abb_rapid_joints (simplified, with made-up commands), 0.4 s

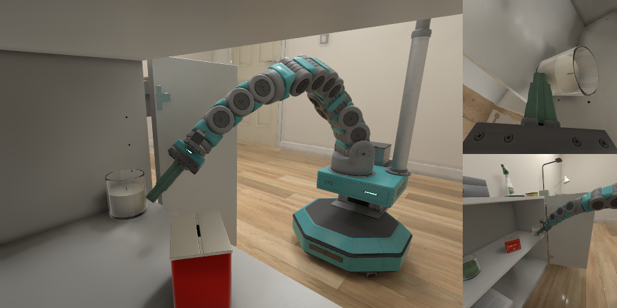R joints 43 15 -25 14 56 7 107, 875 -146 37, 76 -9 -64, 40 -72 57, 0. Torso joints 118. Camera 1141 354 273, -70 -67 -25, -69 72 0
MoveAbsJ [43.4,14.8,-25.3,14.1,56.2,7.4,106.6], v10, fine, tool0;
g_MoveTo 0.0;
Set_torso [117.6];

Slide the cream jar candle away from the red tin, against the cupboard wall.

MoveAbsJ [43.0,15.1,-24.8,14.0,54.5,7.3,107.2], v10, fine, tool0;
g_MoveTo 0.5;
